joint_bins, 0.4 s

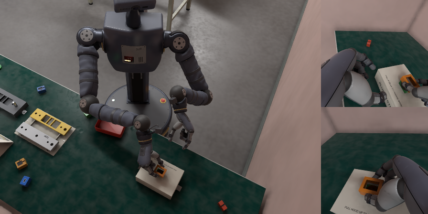R joints 65 0 -61 75 15 -71 108, 686 126 99, 34 61 -71, 87 -49 0, 18, tips 15 24 124, 15 69 125, 6 43 65, -10 41 57, -21 40 52. L joints 36 30 -24 127 7 -99 104, 579 207 149, 64 -42 -64, -55 -84 0, 35, tips 15 -12 124, 16 -81 125, 6 -43 75, -10 -40 66, -21 -39 59. Torso joints 521. Camera 1066 70 1198, -54 5 -84, 2 100 5

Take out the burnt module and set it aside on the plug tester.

138 133 133 135 143 123 120 7 128 128 128 128 128 128 128 129 127 127 129 127 128 129 127 129 127 127 127 127 128 128 94 128 128 128 128 128 128 128 128 128 128 128 128 128 128 128 129
